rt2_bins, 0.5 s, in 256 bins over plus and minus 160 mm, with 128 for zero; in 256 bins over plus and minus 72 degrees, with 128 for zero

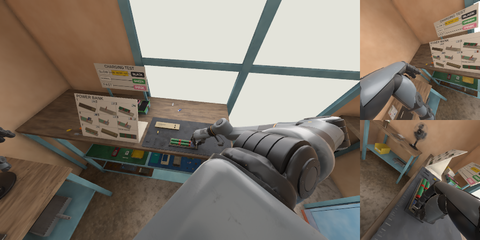R 314 -412 888, 6 6 -100, 81 59 8, 1, tips 17 38 123, 24 56 125, 6 56 124, -14 43 56. L 538 176 1288, 0 0 -100, -100 0 0, 96, tips 17 13 122, 29 -106 123, 6 -107 125, -18 -107 121. Base. Head -44 49. Camera 106 -55 1580, 47 -46 -75, -70 -72 0

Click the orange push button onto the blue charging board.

0 128 128 128 128 128 128 221 128 123 128 129 133 128 128 132 128 128 127 133 128 128 128 128 128 128 0 128 128 128 128 128 128 128 128 128 128 128 128 128 128 128 128 128
